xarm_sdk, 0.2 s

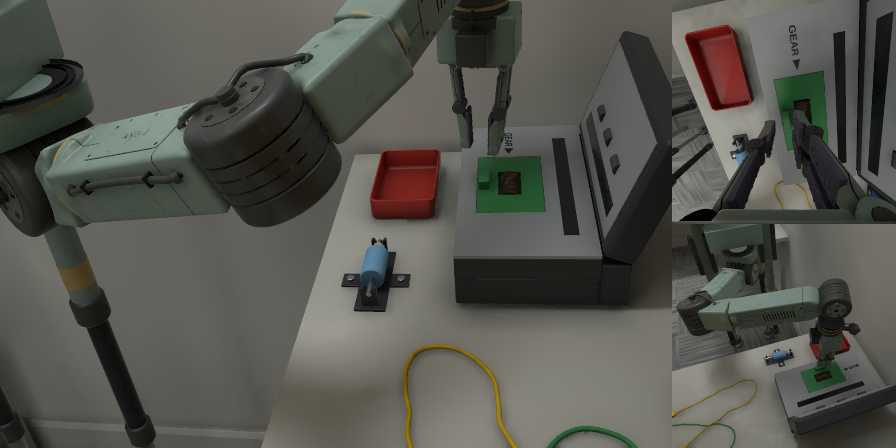R 688 155 136, 0 1 -100, 98 -18 0, 22. Camera 710 -659 544, -21 82 -54, 98 17 -12
arm.set_servo_cartesian([687.6, 155.1, 135.6, -179.7, -0.7, 79.8])
arm.set_gripper_position(153)

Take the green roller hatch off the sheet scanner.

arm.set_servo_cartesian([693.8, 153.6, 120.6, -180.0, -0.3, 88.3])
